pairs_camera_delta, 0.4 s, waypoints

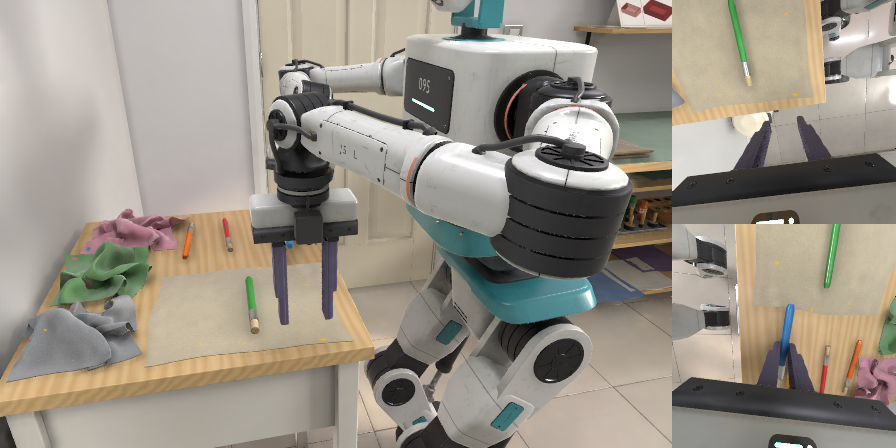R -97 4 1000, -21 91 37, -97 -14 -22, 15. L -41 117 669, -1 91 41, 98 -8 20, 49. Base. Camera 1270, 0 -91 -41

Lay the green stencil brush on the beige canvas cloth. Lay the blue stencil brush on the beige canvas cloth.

R: position x=-9 y=+41 z=-82 rotation rx=-2.3 ry=-5.9 rz=+8.7 grip=-4 | L: position x=+28 y=+11 z=-34 rotation rx=-0.1 ry=+0.2 rz=-0.4 | base forward=+0 left=+0 turn_left=+0.0
